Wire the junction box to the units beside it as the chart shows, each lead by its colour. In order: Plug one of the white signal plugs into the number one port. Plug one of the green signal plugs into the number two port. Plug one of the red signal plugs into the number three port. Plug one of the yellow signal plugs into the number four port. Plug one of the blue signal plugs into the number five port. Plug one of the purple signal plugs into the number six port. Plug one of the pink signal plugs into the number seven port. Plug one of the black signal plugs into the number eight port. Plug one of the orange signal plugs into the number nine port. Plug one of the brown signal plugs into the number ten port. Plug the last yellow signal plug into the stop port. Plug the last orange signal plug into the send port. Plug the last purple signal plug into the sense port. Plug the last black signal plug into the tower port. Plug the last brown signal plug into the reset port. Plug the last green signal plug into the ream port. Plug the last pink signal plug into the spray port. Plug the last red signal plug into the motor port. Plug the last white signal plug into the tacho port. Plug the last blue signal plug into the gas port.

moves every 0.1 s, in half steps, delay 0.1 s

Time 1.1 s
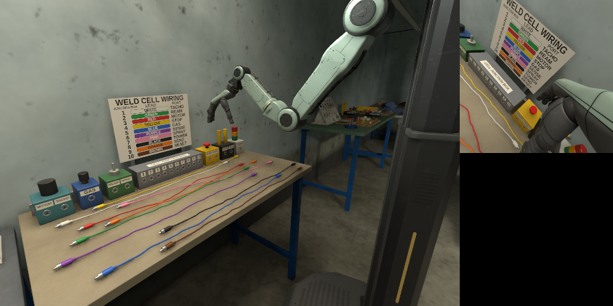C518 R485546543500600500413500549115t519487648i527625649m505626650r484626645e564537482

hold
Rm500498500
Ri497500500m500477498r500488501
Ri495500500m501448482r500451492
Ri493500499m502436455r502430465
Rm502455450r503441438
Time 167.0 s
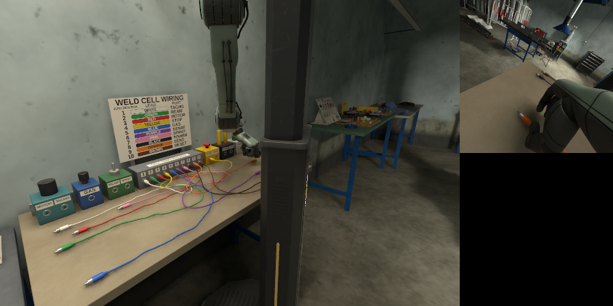C518 R529606559508599511581500441013t523534628i523579630m508552589r487548579e496533483

R504538505
R501530503
R500518500
hold
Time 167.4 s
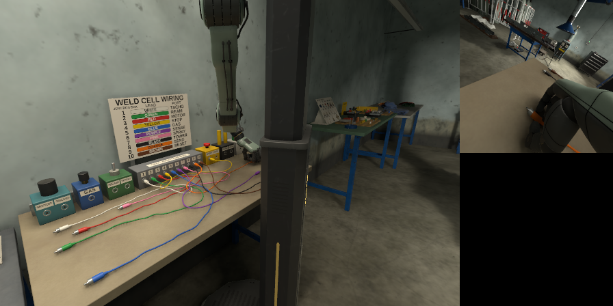C518 R531615561508599511582500442013t523534628i523579630m508552589r487548579e497531487

R500504500500498500500t500500501
hold
Rt500501501i500499501
Rt500504501i501496501
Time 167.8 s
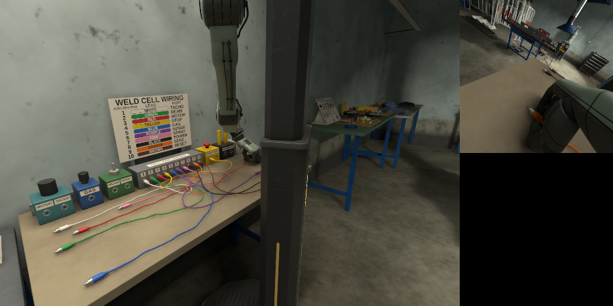C518 R531615561508599512582500443012t522534628i523579630m508552589r487548579e497531487

hold
Ri501495500
Rt500502500i500495500
Ri500495500
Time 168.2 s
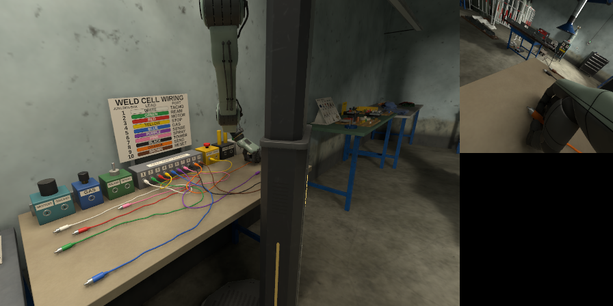C518 R531615561508599512582500443006t523538629i524574630m508552589r487548579e497531487

Rt500502500i500495500
R499504497t500498500i499500500
Rt501504498i501495498m500500498r500500499
Rt501510495i502490494m500500496r500500496
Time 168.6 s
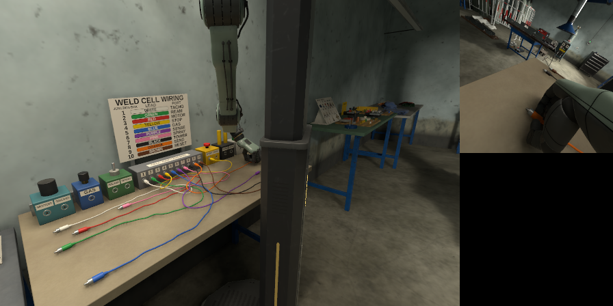C518 R531615561508599512582500443004t523538628i524571630m508552589r487548579e497531487

Rt502515493i503486492
Ri502488494m500500496r500500496
Rt502515494i503487494m500500496r500500497
Ri502487494m500500496r500500497
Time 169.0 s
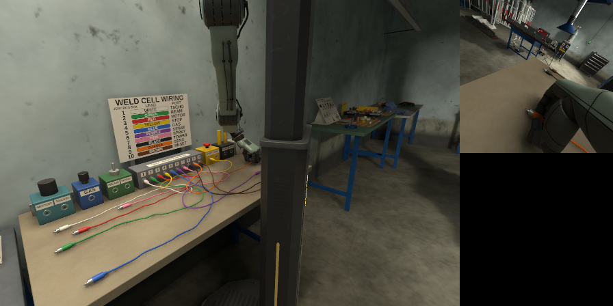C518 R531615561508599512582500443001t522541626i525568629m508552584r487548575e497531487

Rm500500496r500501497
Ri500486492m500500496r500501497
hold
R500494500m500501497r500501497
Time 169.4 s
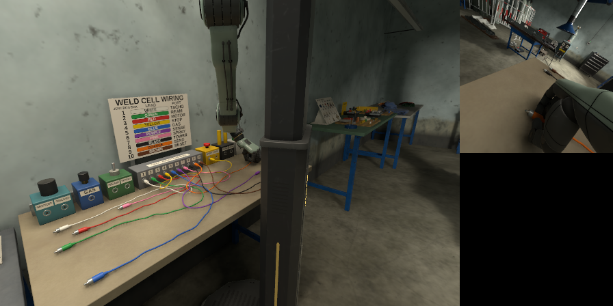C518 R530615561508599512582500443000t521542627i525568629m508553579r487549571e497531487

R497470501
R493450501502494501500
R486448501501480505500m500501499r500502499
R483454502502468508500
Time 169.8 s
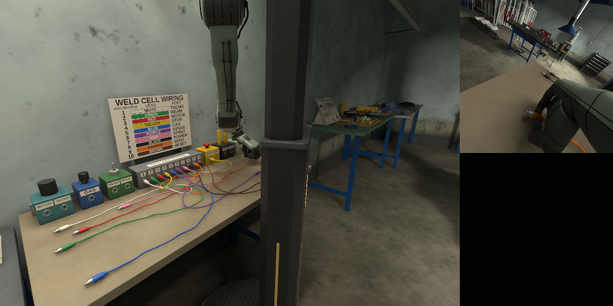C518 R529608561506599512584501446000t521542627i525569630m508554577r487550568e496533483

R478458502501458510500
R470466504501450510500
R462476506502446513500
R459484507499444513500
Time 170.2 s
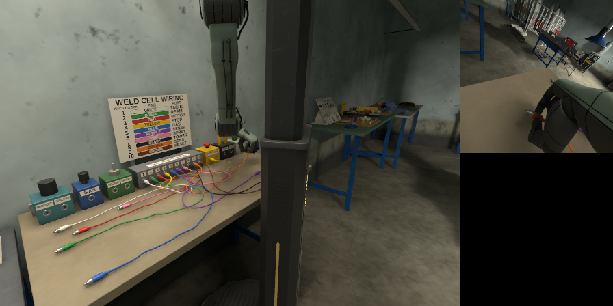C518 R523600562494599513597509477001t521542627i525568630m508554576r487552568e496539472

R457492508498444512500
R456500509497444514500
R457508510497446514500
R458512513495446513500
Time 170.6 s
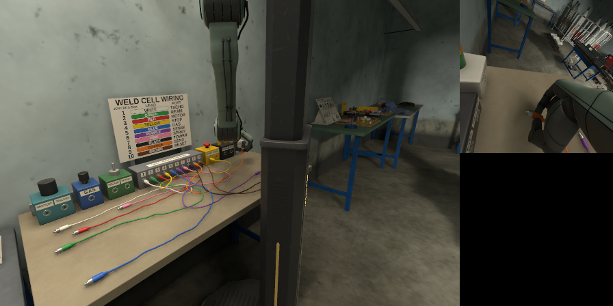C518 R513598563480598505596519519001t521542627i525569630m508554576r487552568e496543465

R457518515493446512500
R455524518493448512500
R458528522495462509500t505513494
R461532524498480503500
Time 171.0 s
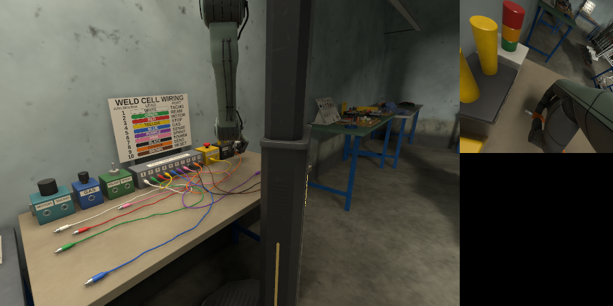C518 R503603566473596490580529553001t521542627i525569630m508554576r487552568e496542465

R474524517
R489510507
hold
hold
